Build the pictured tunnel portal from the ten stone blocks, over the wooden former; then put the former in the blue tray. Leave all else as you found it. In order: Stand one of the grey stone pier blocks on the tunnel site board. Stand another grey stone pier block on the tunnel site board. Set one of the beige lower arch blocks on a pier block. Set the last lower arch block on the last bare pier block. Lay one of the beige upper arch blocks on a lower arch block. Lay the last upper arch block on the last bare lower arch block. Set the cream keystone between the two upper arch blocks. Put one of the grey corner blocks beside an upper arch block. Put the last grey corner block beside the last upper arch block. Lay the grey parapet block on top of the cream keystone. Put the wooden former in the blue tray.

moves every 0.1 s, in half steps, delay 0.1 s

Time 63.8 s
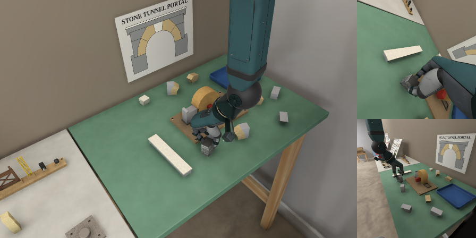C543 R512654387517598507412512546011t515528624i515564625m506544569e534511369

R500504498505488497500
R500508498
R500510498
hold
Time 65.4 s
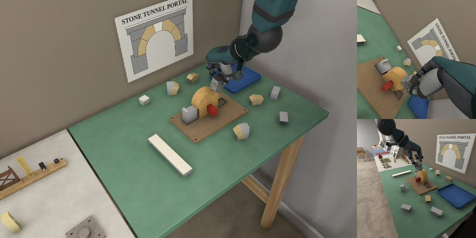C543 R523625427507597522428490569011t515528624i515564625m506544569e556492375

R520530569486512493500
R514560544484508491500
R508584525482506492500
R502594510484504493500
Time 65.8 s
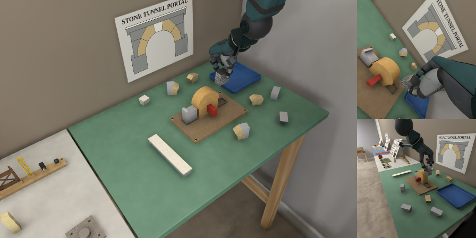C543 R527633439514599510434502575011t515528624i515564625m506544569e559498381

R500578502490502494500
R500550500495500497500
R502522500
hold
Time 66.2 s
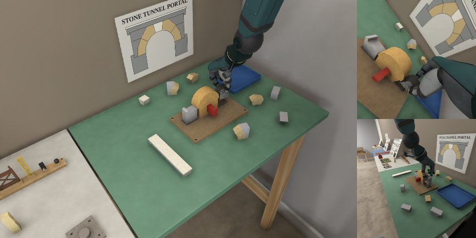C543 R527647440517598502435510575011t515528624i515564625m506544569e556511387

hold
hold
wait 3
R495500497
R490504494498500500500
